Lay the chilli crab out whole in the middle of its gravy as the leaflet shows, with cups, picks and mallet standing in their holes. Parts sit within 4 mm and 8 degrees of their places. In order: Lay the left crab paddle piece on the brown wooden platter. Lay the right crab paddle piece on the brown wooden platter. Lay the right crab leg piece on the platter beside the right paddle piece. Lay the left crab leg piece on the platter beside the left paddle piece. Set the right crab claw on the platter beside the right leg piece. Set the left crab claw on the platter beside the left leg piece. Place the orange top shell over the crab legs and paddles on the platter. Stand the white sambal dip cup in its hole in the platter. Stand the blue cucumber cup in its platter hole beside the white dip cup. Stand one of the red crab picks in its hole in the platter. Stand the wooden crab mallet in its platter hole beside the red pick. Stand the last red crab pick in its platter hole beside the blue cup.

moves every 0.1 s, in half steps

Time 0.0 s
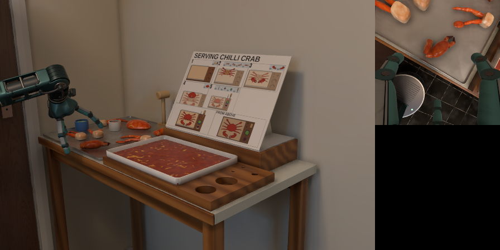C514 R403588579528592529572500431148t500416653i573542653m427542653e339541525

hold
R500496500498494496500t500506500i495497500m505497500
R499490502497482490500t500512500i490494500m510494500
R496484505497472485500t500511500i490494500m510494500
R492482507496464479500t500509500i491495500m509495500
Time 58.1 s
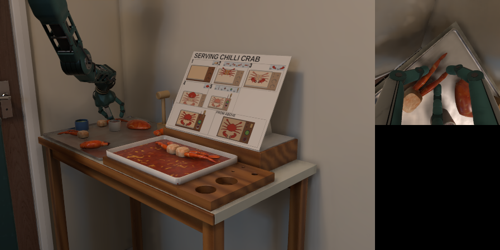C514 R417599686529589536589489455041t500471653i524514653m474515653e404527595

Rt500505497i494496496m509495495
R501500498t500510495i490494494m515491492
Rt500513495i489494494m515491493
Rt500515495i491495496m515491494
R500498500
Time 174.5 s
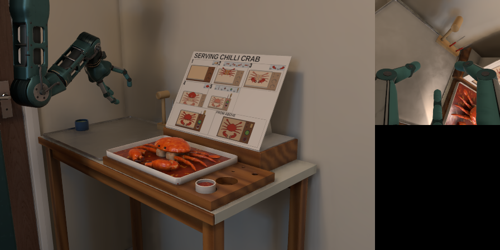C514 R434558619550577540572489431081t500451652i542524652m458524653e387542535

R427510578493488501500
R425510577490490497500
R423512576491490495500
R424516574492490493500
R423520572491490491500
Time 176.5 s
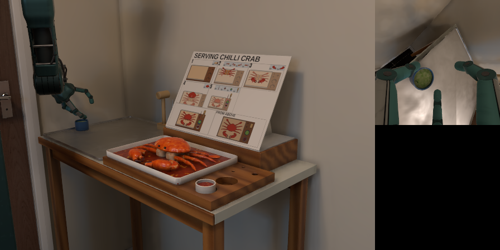C514 R387585666554574541582467453081t500451652i542525652m458524653e387540570

R500536500
R500528500
R500520500
R500512500
hold
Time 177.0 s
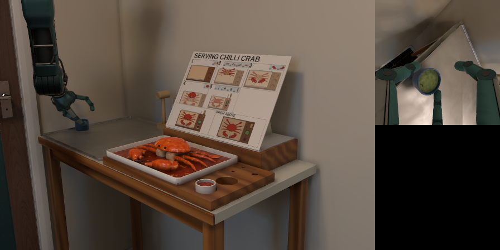C514 R387592666554574541582467453081t500451652i542525652m458524653e387540570

hold
Rt500503500i498499500m502499500
Rt500508500i493496500m507496500
Rt500512500i490494500m510494500
Rt500512500i490494500m510494500
Rt500501499i498499499m503498499
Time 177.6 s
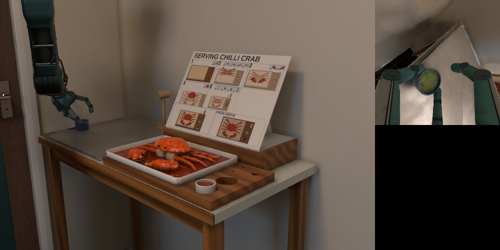C514 R387592666554574541582467453063t500461653i534520652m464521653e387539570

Rt500504498i495497498m508495497
Rt500510497i489494496m515492495
Rt500513497i487493496m516491495
Rt500516496i488493496m517490495
Ri493496498
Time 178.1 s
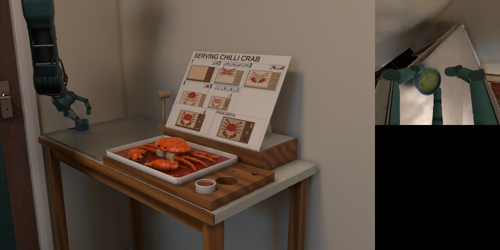C514 R387592666554574541582467453052t500461652i521512648m466520652e387540570

R499496497m518490495
R501488498
R500478500
R500466500
R500458500
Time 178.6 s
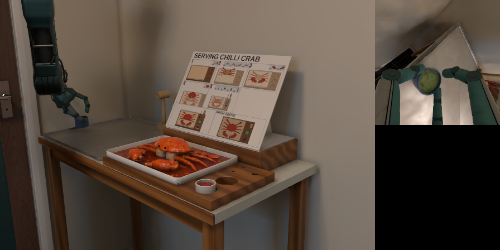C514 R387588666554574541582467453049t500461652i517510647m466520652e387540570

R500460500
R500468500
R500480500
hold
hold
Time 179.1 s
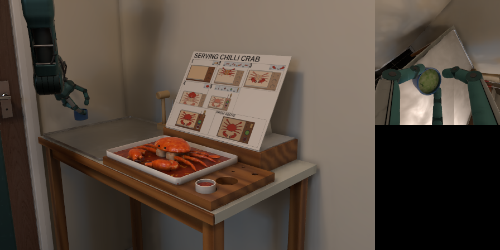C514 R387581666554574541582467453049t500461652i517510647m466520652e387539570

hold
R519480486500508500500
R540460470499518502500
R562460454499522502500
R578466443500522500500
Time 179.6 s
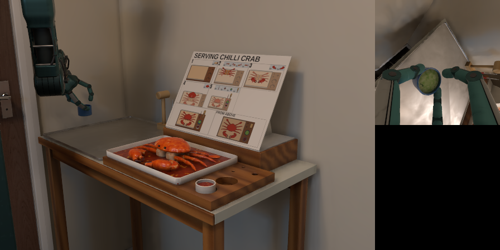C514 R395575660557575535577467445049t500461652i517510647m466520652e389541567

R583472437501522498500
R584478435500522500500
R584482435498524499500
R583482434498524499500
R582484431499522497500
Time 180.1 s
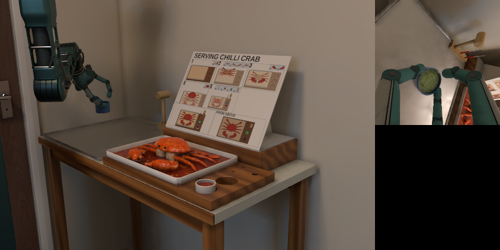C514 R419569641562575522563468430049t500461652i517510647m466520652e393543554

R583486429501522498500
R581488428500524500500
R579488427500524500500
R579490427498524499500
R578492426498524499500
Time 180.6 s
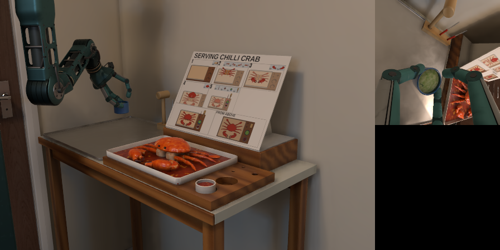C514 R441565620566575508547468418049t500461652i517510647m466520652e393543544

R576492426499524497500
R577492424501524498500
R575492423500524500500
R573494422498524499500
R573496419498524499500
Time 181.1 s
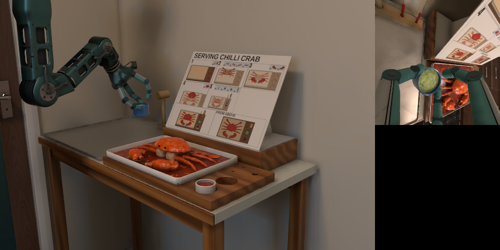C514 R461564598566575493527468409049t500461652i517510647m466520652e389543541

R571496418501524498500
R569496417501524498500
R567496416498524499500
R568498414498524499500
R567500413500524500500
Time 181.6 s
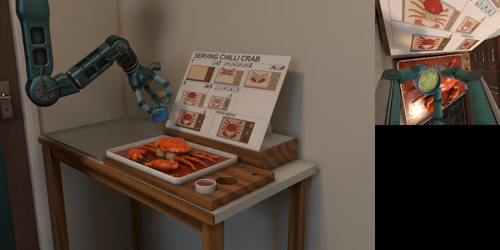C514 R478563576563575480508468406049t500461652i517510647m466520652e391543545

R565502412500524500500
R562502413498524499500
R560504410498524499500
R560504410500522500500
R558506409500522500500
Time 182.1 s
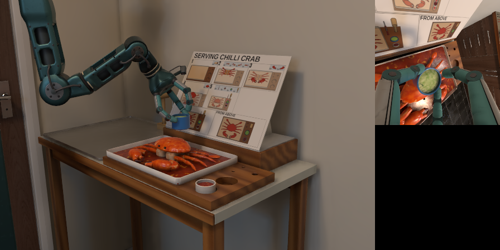C514 R495564551557575467487468406049t500461652i517510647m466520652e402543547

R556508408498524499500
R555510409498524499500
R555512409500522500500
R554514407500522500500
R552518407500522500500
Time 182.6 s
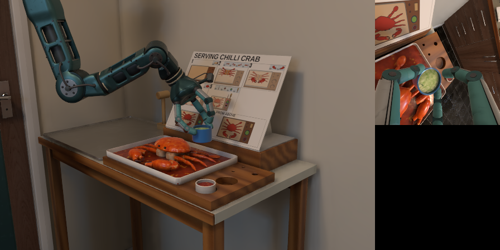C514 R512568522547575454465468412049t500461652i517510647m466520652e417540542

R549524408501522498500
R547532412501522498500
R542542420500520500500
R536550435498520499500
R522552460498516499500i500500501m517488495
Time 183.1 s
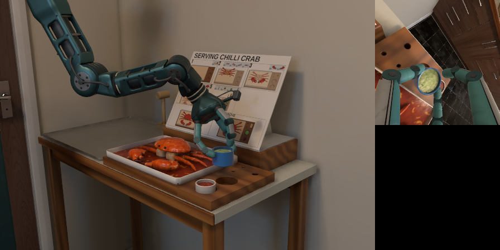C514 R523576500538575447449469420049t500461652i517510647m466520652e430534535

R509546484500510500500m517488495
R501526498m517488495
Rm517488495
Rm517488495
Rm517488494
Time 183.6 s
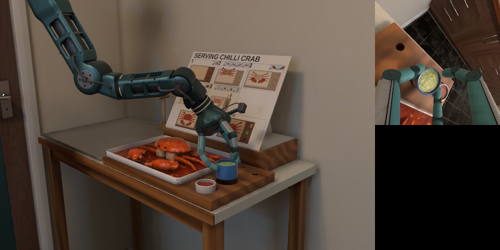C514 R525584496535575444444469423049t500461652i517510648m466520653e432533534

Rm517488494
R501504503m517488494
R503508504m517488494
R503510504500498500500m517488494
R501510503m517488494
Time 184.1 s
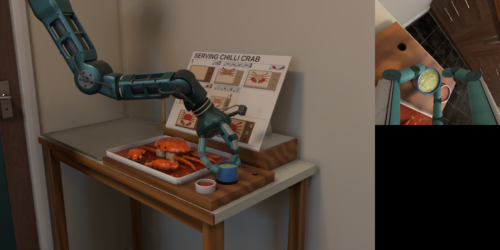C514 R525586496535575444445469423049t500461652i517510648m466520652e432533534

R500510500m517488494
R500510500m517488494
R500510500m517488494
R500510500m517488494
R499512502m518488494
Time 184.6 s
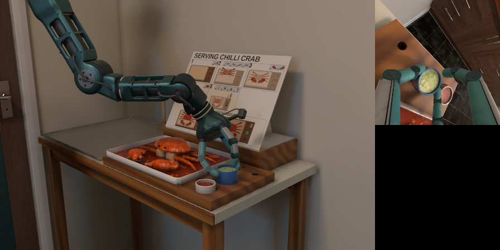C514 R525588496535575444445469423049t500463652i517510648m465520652e432533534

R499516502t500513497m518488494
R502516501m518488494
R502510501m518488494
R499510502m518488494
R499508502m518488494
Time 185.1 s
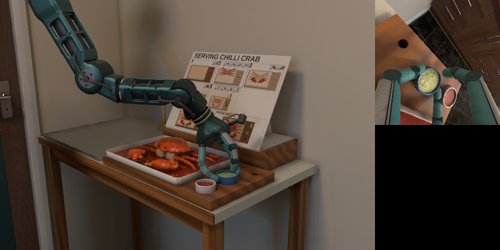C514 R525592496535575444445468423049t500462652i517510648m465520652e433533534

Rm518488494
R500500500m518488494
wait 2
Rt500507499m509494498
Rt500501500m500500501
Rt500499500i501501500m499500500
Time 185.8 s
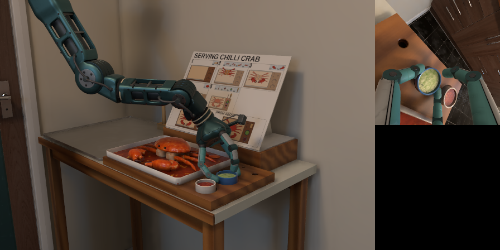C514 R525592496535575444445469423050t500461653i517510648m465520653e433533534

Rt500499499i502501500m499501499
Rt500498499i503502500m499501499
Rt500498500m498501500
Rt500493500i513507502m494504500
Ri517510503
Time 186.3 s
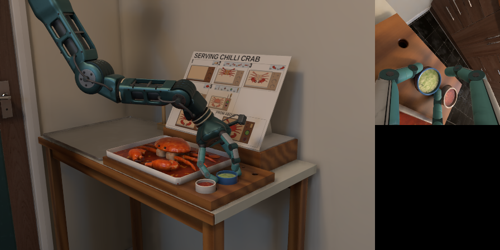C514 R525592496535575444445469423059t500457652i522513648m462522652e433533534

Rt500497500i516509503
Rt500501500i510506502m496502500
R500492500
R500476500i502501501m496502500
R500464500i501501501m500500501
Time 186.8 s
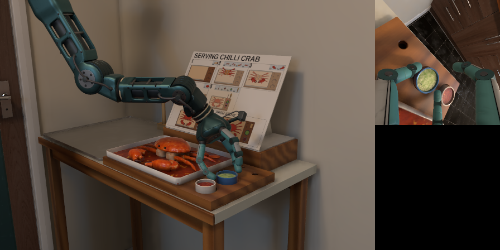C514 R525589496535575444445469423077t500454652i539522652m456525652e432533534

R500458500m503498500
R500466500m504498500
hold
hold
hold
hold
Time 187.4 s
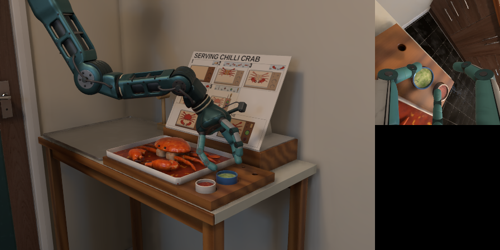C514 R525584496535575444445469423075t500455652i539523653m460523652e432533534

R490494531505494498500t500505500i495497500m505497500
R481488563514490496500t500511500i490494500m510494500
R471484585516486495500t500511500i489494500m510494500
R465482595519482495500t500511500i489494500m510494500
R463480599521482496500t500511500i489494500m510494500
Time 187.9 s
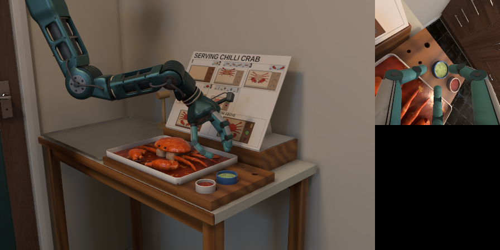C514 R520580514543580458453480414050t500467652i529516653m470517652e423538539

R463478599521482496500t500511500i490494500m510494500
R463474599519482495500t500506500i495497500m509495500
R463472596519482495500t500504501i496498500m505497500
R461470595519482495500t500501500i497498499m502499499
R461468595519482495500t500505498i492495497m506497497
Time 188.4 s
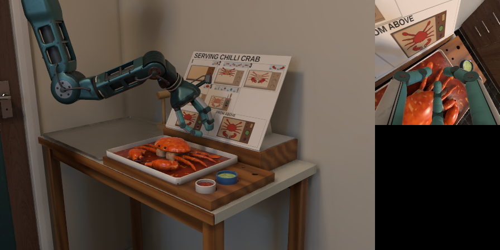C514 R510573542553583481468499405028t500477653i519511653m481511652e410542544

R460466592518482496500t500502499i498499499m502499499
R458466591520484497500t500505499i495497498m506497498
R458466591520484497500t500507497i492495496m509495496
R458464591519484499500t500499501i503502501m498501502
R456464592518484501500t500496502
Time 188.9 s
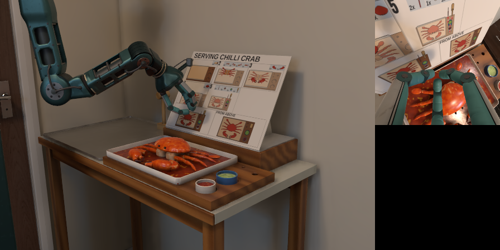C514 R499563569557582504483517403011t500484650i511506649m489507649e402543546

R454466591517486503500i507504503m493504503
R456466592517488503500
R456468592516488504500
R454470591514488508500
R455472594513490510500
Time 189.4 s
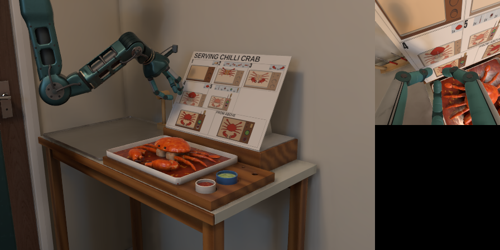C514 R486554595552582522494530405025t500479652i518510652m482510652e399543548

R457478597513494514500
R461486599511498517500
R472502599508502523500
R487516598504506530500
R503530589500512532500
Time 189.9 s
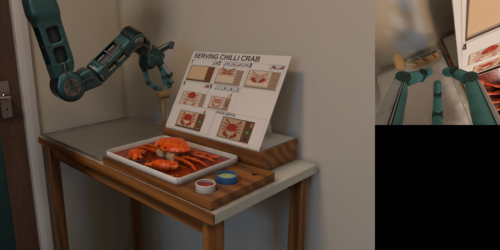C514 R477553622536589529487536408025t500479652i518510652m482511652e408541556

R516542578498518533500
R525552566494520531500
R526556560491520529500
R522558551489522524500
R518556546488520521500
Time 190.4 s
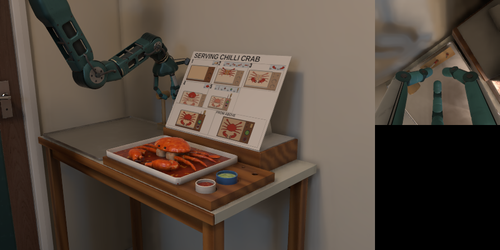C514 R482565639515597520463524410025t500479652i518510652m482511652e421534572

R511552534489516515500
R507542520493510508500
R502524508498506503500
R500506500500502500500
hold
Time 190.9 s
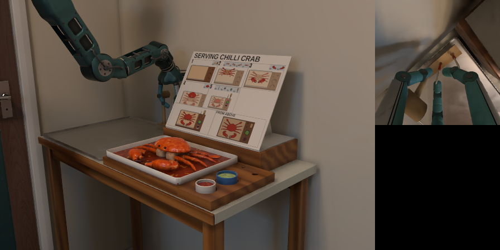C514 R484576646506599512451514414025t500479652i518510652m482511652e425530578

hold
hold
hold
R499520502
R497538501
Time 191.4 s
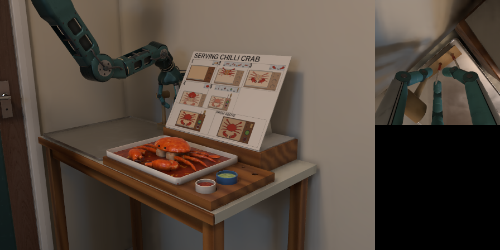C514 R484578646507599512452514414025t500479652i518510652m482511652e425531577

R497542501
R500538500
R500530500
R500522500
R500512500
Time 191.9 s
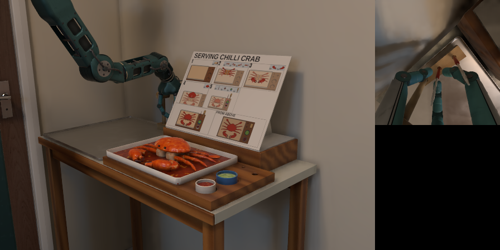C514 R484587646507599512452514413025t500479652i518510652m482511652e425531577

hold
hold
Rt500503500i498499500m502499500
Rt500505500i496498500m504498500
Rt500505500
Rt500505500i496498500m504498500
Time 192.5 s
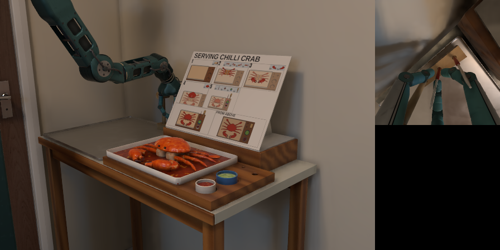C514 R484587646507599512452514413017t500484652i515508652m485509652e425531577

Rt500505500i496498500m504498500
Rt500505500i496498500m504498500
Rt500505500i496498500m504498500
Rt500505500i496498500m504498500
Rt500505500i496498500m504498500
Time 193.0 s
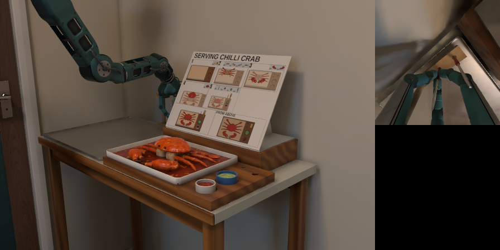C514 R484587646507599512452514413005t500491653i510506653m489506653e425531577

Rt500502499i497499499m503498499
Rt500506496i492496495m508495495
Rt500510493i487493491m513493491
Rt500511494i487492491m514492491
Rt500510495
R500498500t500509495
